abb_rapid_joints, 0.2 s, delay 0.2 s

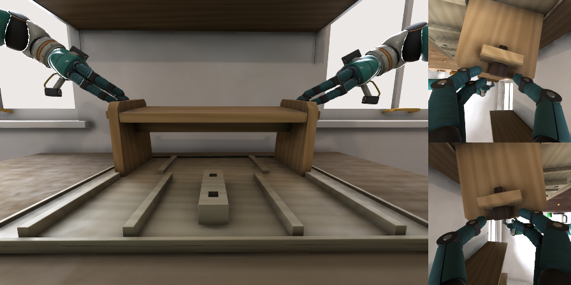R joints 84 69 -28 70 -52 79 24, 631 -225 182, 15 87 -47, -99 14 -5, 50, tips 0 -32 145, 12 40 146, -12 31 146. L joints 102 78 -61 71 -37 72 22, 628 228 184, 14 -82 -56, 98 17 -1, 49, tips 0 32 146, 12 -38 146, -12 -30 146. Torso joints 355. Base. Head 0 8. Camera 184 0 137, 99 0 -14, 0 -100 0
T_ROB_R: MoveAbsJ [83.6,68.9,-28.2,70.0,-52.1,79.2,24.4], vmax, fine, tool0;
T_ROB_R: g_MoveTo 50.3;
T_ROB_R: Set_thumb [0.0,-31.7,145.1];
T_ROB_R: Set_index [11.5,40.5,146.3];
T_ROB_R: Set_middle [-11.5,31.0,146.2];
T_ROB_L: MoveAbsJ [102.0,78.4,-61.5,71.0,-36.7,72.2,22.3], vmax, fine, tool0;
T_ROB_L: g_MoveTo 49.4;
T_ROB_L: Set_thumb [0.0,32.1,145.8];
T_ROB_L: Set_index [11.5,-38.4,145.8];
T_ROB_L: Set_middle [-11.5,-30.4,146.4];
Set_torso [355.4];
Set_base [0.0,0.0,0.0];
Set_head [0.0,8.0];

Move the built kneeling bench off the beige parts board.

T_ROB_R: MoveAbsJ [72.8,75.9,-21.0,77.6,-44.7,70.0,30.2], vmax, fine, tool0;
T_ROB_R: g_MoveTo 46.4;
T_ROB_R: Set_thumb [0.0,-31.5,145.1];
T_ROB_R: Set_index [11.5,31.6,146.8];
T_ROB_R: Set_middle [-11.5,30.9,146.1];
T_ROB_L: MoveAbsJ [104.4,81.1,-60.5,72.7,-36.9,74.0,25.2], vmax, fine, tool0;
T_ROB_L: g_MoveTo 46.4;
T_ROB_L: Set_thumb [0.0,32.2,145.8];
T_ROB_L: Set_index [11.5,-31.0,146.5];
T_ROB_L: Set_middle [-11.5,-30.5,146.5];
Set_base [-0.1,0.1,0.0];
